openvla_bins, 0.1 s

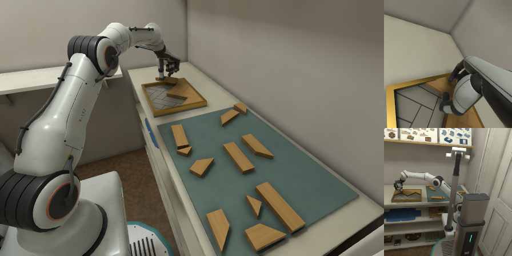R -149 -299 1071, 0 80 61, 41 -55 72, 22, tips 24 36 155, 24 95 157, 9 64 89, -14 61 79, -31 60 72. Base. Camera 1326, 0 -79 -61

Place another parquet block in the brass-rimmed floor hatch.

126 129 131 128 128 128 13 128 128 128 128 128 128 128 128 128 128 128 128 128 128 128 128 128 128
